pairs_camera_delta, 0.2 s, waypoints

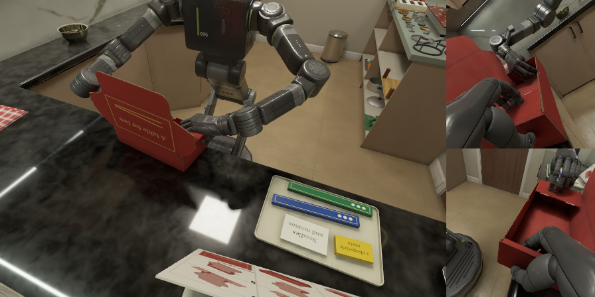R -323 -108 937, 14 41 90, 89 34 -29, 7, tips 17 37 123, 21 57 125, 4 62 123, -12 59 120, -28 89 109. L -93 -40 816, -41 51 75, 85 52 10, 56, tips 15 -12 124, 21 -81 125, 4 -85 125, -12 -82 122, -28 -80 109. Base. Camera 621, 4 -71 -71

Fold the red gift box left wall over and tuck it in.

R: position x=+0 y=+3 z=+6 rotation rx=+0.8 ry=+0.3 rz=+0.0 grip=-7 thumb thumb_x=-1 thumb_y=+9 thumb_z=-3 index index_x=-1 index_y=-11 index_z=-4 middle middle_x=+0 middle_y=+0 middle_z=+0 ring ring_x=-1 ring_y=+5 ring_z=+2 little little_x=+0 little_y=+1 little_z=+0 | L: position x=+2 y=+7 z=+7 rotation rx=+1.9 ry=+4.4 rz=-1.2 grip=-10 thumb thumb_x=+1 thumb_y=-7 thumb_z=+0 index index_x=+0 index_y=+5 index_z=+0 middle middle_x=+0 middle_y=+3 middle_z=+0 ring ring_x=+0 ring_y=+3 ring_z=+0 little little_x=+0 little_y=+1 little_z=+0 | base forward=+0 left=+0 turn_left=+0.0
